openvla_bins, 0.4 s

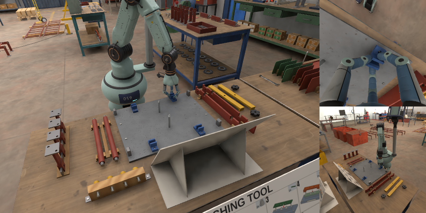R 73 -70 1173, 7 80 60, 92 -28 27, 20, tips 0 -11 145, 19 10 145, -19 10 145. Base. Camera 676, -4 -81 -58

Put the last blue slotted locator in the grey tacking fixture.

128 132 131 128 128 128 11 128 121 132 146 134 138 109 135 139 128 128 128
